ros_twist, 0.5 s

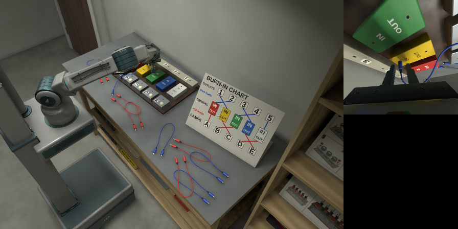R 683 69 78, 28 52 -81, -88 47 0, 28. Base. Camera -138 -1042 1164, 44 49 -75, 74 -67 -1

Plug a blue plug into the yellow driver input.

twist: {linear: {x: -0.092, y: -0.048, z: 0.185}, angular: {x: -0.59, y: 0.35, z: -0.16}}
gripper: {position: 0.034}
cmd_vel: {linear: {x: 0.000, y: 0.000}, angular: {z: 0.000}}
